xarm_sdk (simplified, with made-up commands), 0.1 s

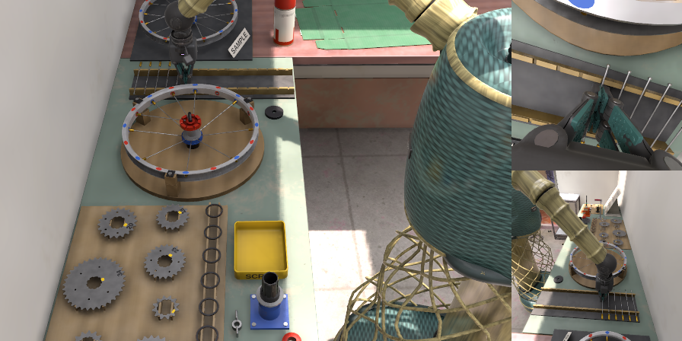R 850 -453 39, 0 -1 -100, 98 19 0, 1. Base. Camera 375 949 1130, 12 -69 -72, -98 -18 0
arm.set_servo_cartesian([850.1, -452.6, 38.8, 179.9, 0.5, 100.7])
arm.set_gripper_position(5)
base.move(0.0, 0.0, 0.0)

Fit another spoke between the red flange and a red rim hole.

arm.set_servo_cartesian([850.2, -452.5, 41.0, 179.8, 0.5, 100.7])
arm.set_gripper_position(0)
